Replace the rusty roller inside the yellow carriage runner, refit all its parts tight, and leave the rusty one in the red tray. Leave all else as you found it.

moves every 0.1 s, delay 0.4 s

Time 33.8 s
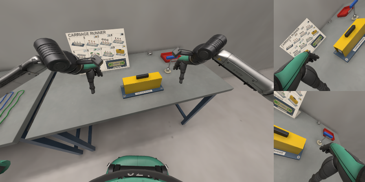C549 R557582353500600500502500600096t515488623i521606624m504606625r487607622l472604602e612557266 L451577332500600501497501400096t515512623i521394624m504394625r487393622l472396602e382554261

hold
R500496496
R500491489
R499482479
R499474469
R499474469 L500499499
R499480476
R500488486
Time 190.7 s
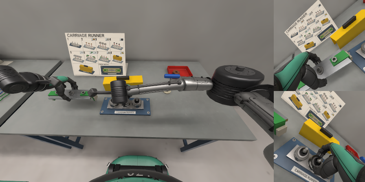C550 R483603323501600501501499600039t515520625i524573625m506574625r490541561l478540555e568548297 L417591325501600501498501400052t516489625i524422625m506421625r490457556l478458551e372532227

Rr500501501
Rr500501501
Rr500500501l501499501
R501499500l501499501
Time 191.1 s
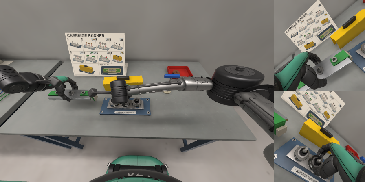C550 R483603323501600501501499600039t515520625i524574625m506574625r490539564l478540557e568548297 L417591325501600501498501400052t515489625i524422625m506421625r490457556l478458551e372532227

R501492500
R500483499
R501474499e500486502
R503467500e502482502
R518469503500501500500 L502496499
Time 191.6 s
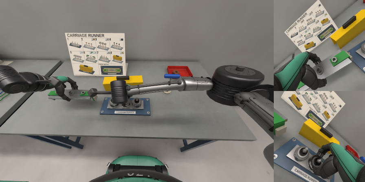C550 R483603323501600501501499600039t515519625i524574625m506574625r490540566l479539559e569547297 L417591325501600501498501400052t515488624i524422625m506421625r490457556l478458551e372532227

R538477505500502500500 L504494499
R551482507500503500500 L509489500500501500500
R555484507500503500500e549490482 L513484500
R555485507499503500500e548489478 L516483500499501499500
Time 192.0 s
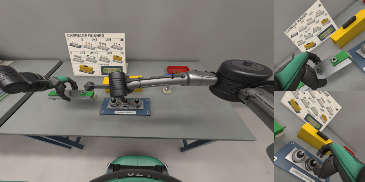C549 R484592323501600502501498600039t515519625i524574625m506574625r490540566l479539559e572541298 L417591325501600501498501400052t515488624i524422625m506421625r490457556l478458551e372532227

R554485508499503500500e546491474 L518485500
R553485508500503500500e543492470 L524489500
R553485508500503500500e540492467 L531494499
R554485507500503500500e536492465 L537496499
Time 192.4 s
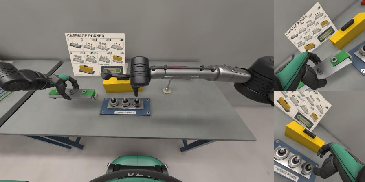C550 R505584326501600502505498600039t515519625i524574625m506574625r490540566l479539559e592537290 L420587325501600501497501400052t515488624i524422625m506421625r490457556l478458551e372532229

R555485507499503500500 L540498499
R554485508499503500500 L540498499t503470494
R554485508500503500500 L541498499
R554485507500503500500 L541497499e511498539
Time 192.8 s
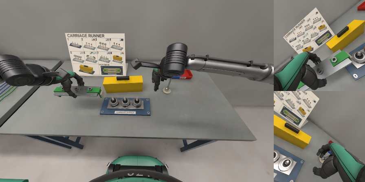C549 R525579330501600501509499600039t515519625i524574625m506574625r490540566l479539559e606535280 L430584325502600501496501400052t515488624i524422625m506421625r490457556l478458551e372532235

R553484507500503500500 L541497499
R544487506500502500500 L540497499
R533490505500502500500 L541498498500501500500
R519495502 L540498499
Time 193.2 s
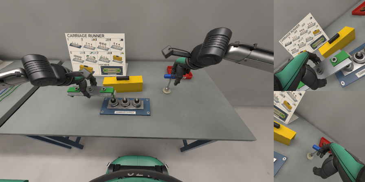C549 R551572333500600500514500599039t515519625i524574625m506574625r490540566l479539559e621533260 L449584324502600500496500400052t515489624i524422625m506421625r490457556l478458551e376533254

L540498499
L537498499
L534498499e527498529
L524503498
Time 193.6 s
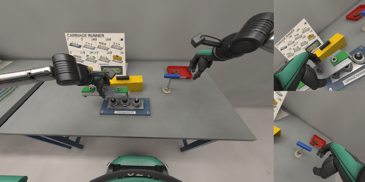C550 R567567336500600500517500599039t515519625i524574625m506574625r490540566l479539559e624532252 L464583324502600501496501400052t515489624i524422625m506421625r490457556l478458551e382533267

L514509499
L505516499
L501517500
R500499500 L499514499
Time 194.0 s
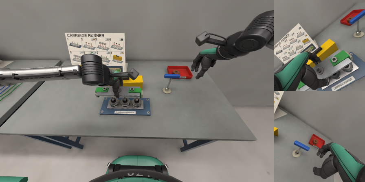C549 R569567336500600500517500598039t515519625i524574625m506574625r490540566l479539559e625531251 L482584324502600501496501400052t515489624i524422625m506421625r490457556l478458551e395534283

L500509499
L500503499
hold
hold
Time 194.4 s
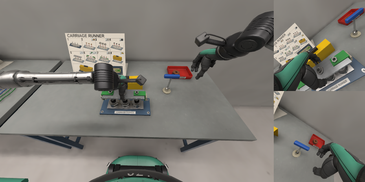C549 R569567336500600500517500598039t515519625i524574625m506574625r490540566l479539559e625532251 L484591324502600500496500400052t515489624i524422625m506421625r490457556l478458551e397537284

L500498499501499501500
hold
L500501499
L500505500
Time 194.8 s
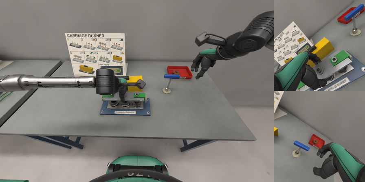C549 R569567336500600500517500598039t515519625i524574625m506574625r490540566l479539559e625532251 L484593324502600500496501400052t515489624i524422625m506421625r490457556l478458551e397538284

L500507500
L500506499
hold
hold
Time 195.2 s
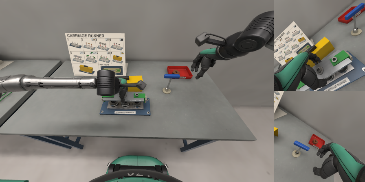C549 R569567336500600500517500598039t515519625i524574625m506574625r490540566l479539559e625532251 L484595324501600501497501400052t515489624i524422625m506421625r490457556l478458551e397539285

Lt501469494m500514496
hold
L500498500
hold
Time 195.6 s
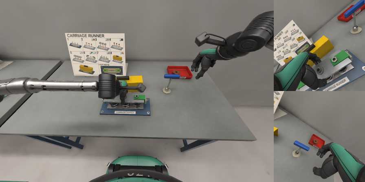C549 R569567336500600500517500598039t515519625i524574625m506574625r490540566l479539559e625532251 L484597323501600501497501400052t515489624i524422625m506421625r490457556l478458551e397540285

hold
hold
hold
L501498500500499499500
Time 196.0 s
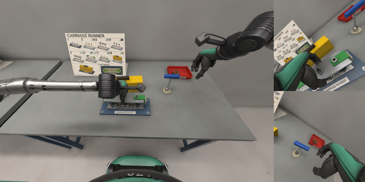C549 R569567336500600500517500598039t515519625i524574625m506574625r490540566l479539559e625532251 L484597324501600501497501400052t515489624i524422625m506421625r490457556l478458551e397540285

L501499500
L500500499
L500501499
L500501500
L500500500
L500499500
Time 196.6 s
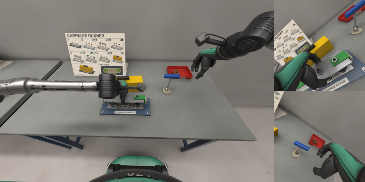C549 R569567336500600500517500598039t515519625i524574625m506574625r490540566l479539559e625532251 L484597324502600501497501400052t514489624i524422625m506421625r490457556l478458551e398540285

hold
L499498500
L499497499e499496500
L499497498e499496500
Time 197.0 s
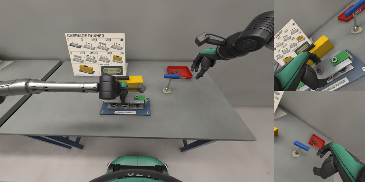C549 R569567336500600500517500598039t515519625i524574625m506574625r490540566l479539559e625532251 L484598324502600501497501400052t514489624i524422625m506421625r490457556l478458551e398541285

L500497498e500498500
L501498498t503469494e502499501
L502498499
hold
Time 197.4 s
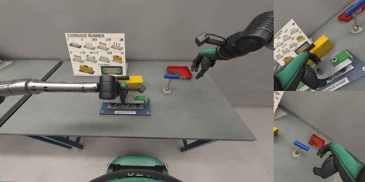C549 R569567336500600500517500598039t515519625i524574625m506574625r490540566l479539559e625532251 L484598324502600501497501400052t514489624i524422625m506421625r490457556l478458551e397540285

L501498501
L500498501
hold
L499498500
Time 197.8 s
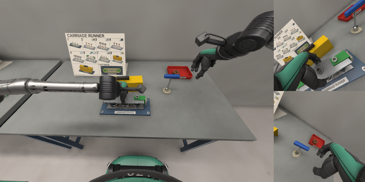C549 R569567336500600500517500598039t515519625i524574625m506574625r490540566l479539559e625532251 L484598323502600501497501400052t515489624i524422625m506421625r490457556l478458551e398540285

hold
L499498499
hold
hold
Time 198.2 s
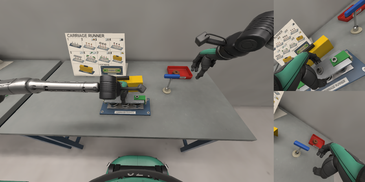C549 R569567336500600500517500598039t515519625i524574625m506574625r490540566l479539559e625532251 L484598324502600501497501400052t515489624i524422625m506421625r490457556l478458551e398540285

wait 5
L501498499
L501499499
L500500500
L500501500
L500502499
L500502499
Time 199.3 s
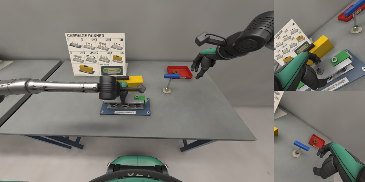C549 R569567336500600500517500598039t515519625i524574625m506574625r490540566l479539559e625532251 L484598324502600501497501400052t515489624i524422625m506421625r490457556l478458551e398540285

L500502500500500499500
L500502500
L500501499
hold
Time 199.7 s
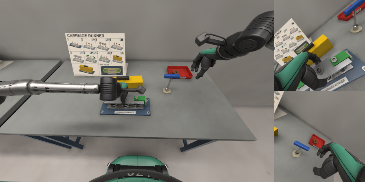C549 R569567336500600500517500598039t515519625i524574625m506574625r490540566l479539559e625532251 L484600324502600501497501400052t515489624i524422625m506421625r490457556l478458551e398541285

hold
hold
Rt500499500i500502501 Lt504469494
Rt500493501i499510502m500505501r500499505l500500501
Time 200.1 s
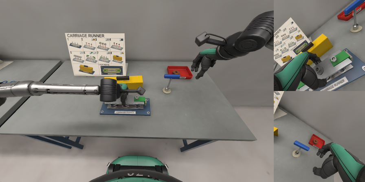C549 R569567336500600500517500598039t515519625i524574625m506574625r490540566l479539559e625532251 L484601324503600501497501400052t515489624i524422625m506421625r490457556l478458551e398541285

Rt500481501i498517502m499516502r499502527l501498514
Rt500473499i498526499m498526501r496528551l499510538
Rt500475497i498523497m498526499r496557550l494542547
Rm498518498r497558530l491562530
Rm499509498r501539507l494553508
Rr501520498l498529494
Rl500511495
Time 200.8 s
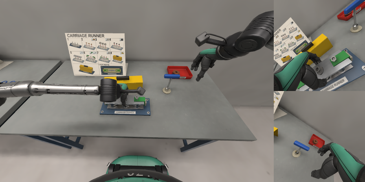C549 R569567336500600500517500598081t515498625i522596627m505593627r488550606l479539586e625532251 L484601324503600501497501400052t515489624i524422625m506421625r490457556l478458551e398541285

Rl500506497
L500500500t503474496i499513498m499512497
Lt501489499i499505499m500505499
Lt500501500i500499500m500499500
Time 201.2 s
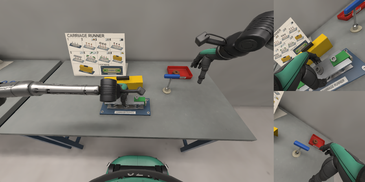C549 R569567336500600500517500598096t515488623i521606624m504606625r487603623l472601604e625532251 L484601324503600501497501400052t515489624i524422625m506421625r490457556l478458551e398541285

Li500499500
Lt500501500i500498500m500498500
L500499499t500501500i500498500m500498500
Lt500504500i500496500m500495500r500500501
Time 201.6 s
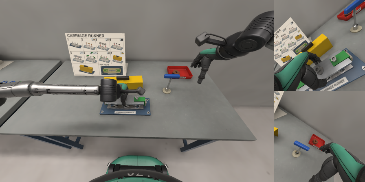C549 R569567336500600500517500598096t515488623i521606624m504607625r487606622l471605602e625532251 L484602324503600501497501400055t515490624i524420625m506420625r490457556l478458551e398542285

Lt500508500i500491500m500491500r500501502l500501501
L500500500t500506500r500502506l501502505
Lt500503500r500501504l501501504
Lr501503505l501502504
Lt500499500r501502504l501502503
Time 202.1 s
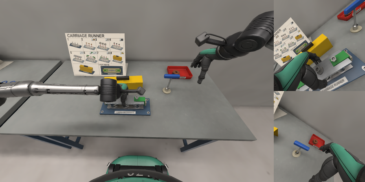C549 R569567336500600500517500598096t515488623i521606624m504607625r487606622l471605602e625532251 L484601324503600501497501400064t515494624i524415625m506415625r490457556l478459551e398542285

hold
Lr500500502l500500502
hold
Lr499499501
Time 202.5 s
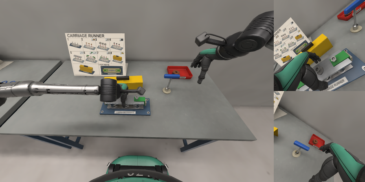C549 R569567336500600500517500598096t515488623i521606624m504607625r487606622l471605602e625532251 L484601324503600501497501400072t515497624i524410625m506410625r490461563l479461556e398542285

Rt500506501i500499500m500498500r500499500l500498501 L500499500l500499501
R496502504500499500500t500513501i500493501m500492500r500493500l501495503 L500492500r500499501
R490506509500498500500t500517501i500488501m500487500r500488500l501491504 L500483500l500500501
R482511518500495500500t500515501i500485501m500487501r500488500 L495477500r500500501
R475516525501493500500t500514500i500488500m500487500r500488500l500493503e488502527 L489473500
R470519529501492500500t500513500i500488500m500488500r500488500l500494503 L474476500499499501500e480485482
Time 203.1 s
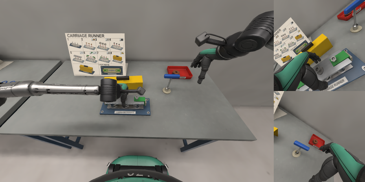C549 R569567336500600500517500598096t515491623i521605624m504606625r487606622l472604603e625532252 L484601324503600501497501400072t515497624i524410625m506410625r490460565l478461559e398541285

R470519529501493500500t500511500i500489500m500488500r500488500l500489503 L459481501499498501500e470485469
R475515523501494500500t500511500i500488500m500488500r500488500l500485502 L450484501500497500500
R483510516501495500500t500508500i500488500m500488500r500488500l500487500 L448485500500497500500
R491505508t500499500i500499500m500499500r500494500l500492500 L448484500500497500500
